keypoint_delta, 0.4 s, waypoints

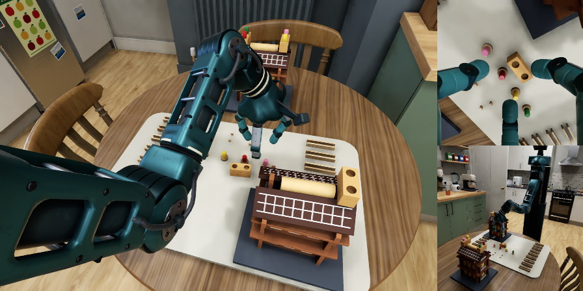R 72 433 404, 3 100 -1, -97 3 -25, 50, tips 0 -33 152, 29 17 153, -29 17 152. Base. Camera 588, -4 74 68, 100 5 0

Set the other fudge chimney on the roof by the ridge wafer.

R464587524494502512490498496t500501500i500500500m500500500 B500500500
